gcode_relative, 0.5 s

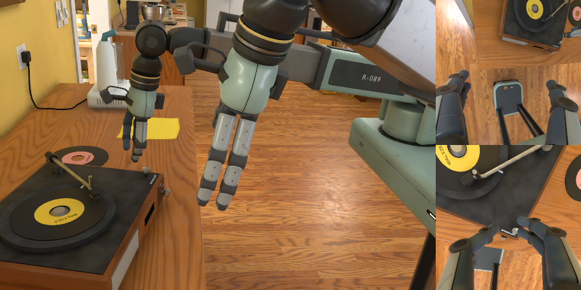R 721 -99 162, 18 -4 -98, 27 -96 9, 30, tips 0 -24 146, 12 23 147, -12 23 147. L 573 235 315, 22 -26 -94, -10 -97 24, 126, tips 0 75 145, 12 -74 147, -12 -74 147. Camera 619 679 532, -9 -90 -42, -100 8 5

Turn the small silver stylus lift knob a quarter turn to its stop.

T1 G91 G1 X-18.9 Y-19.8 Z-35.8 A1.0 B6.7 C9.6 S29.4
